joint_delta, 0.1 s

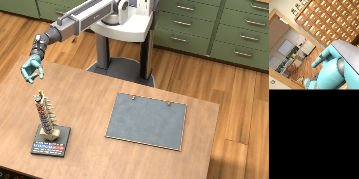R joints 18 100 85 72 -34 22, 790 -90 421, 63 77 -1, 77 -63 -2, 13, tips 15 25 122, 15 70 123, 7 37 87, -8 31 78, -18 32 70. Torso joints 630. Base. Camera 1570 564 1615, -58 -15 -80, -29 96 3

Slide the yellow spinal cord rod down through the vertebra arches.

R538522487498457513501t500500500i500500500m500500499r500500499l500500500 B500500500
